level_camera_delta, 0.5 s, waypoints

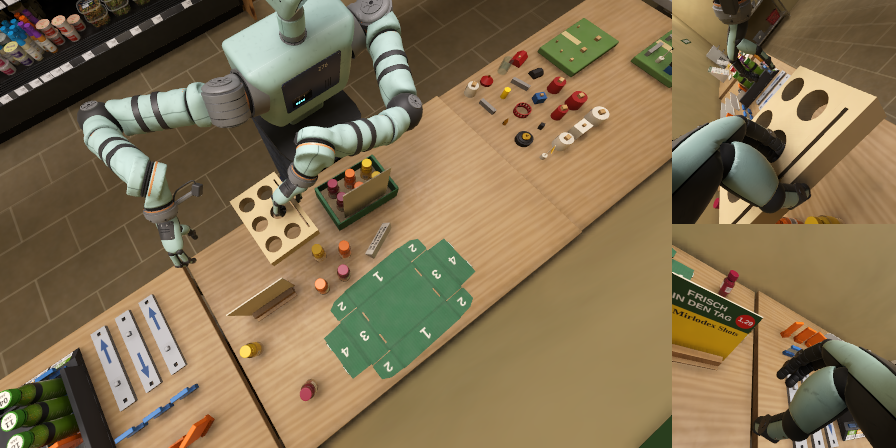R -392 691 180, 1 100 0, 1 0 -100, 45, tips 13 10 105, 18 68 106, 3 68 105. L -157 693 289, 1 100 -1, 81 0 58, 26, tips 14 -19 104, 18 -57 105, 4 -57 105. Base. Camera 956, -6 95 32, 100 6 0

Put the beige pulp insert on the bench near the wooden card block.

R500500500500501500501t500500500i500500500m500500500 L500500500500500500485t501486497i500509498m500505498 B473361501
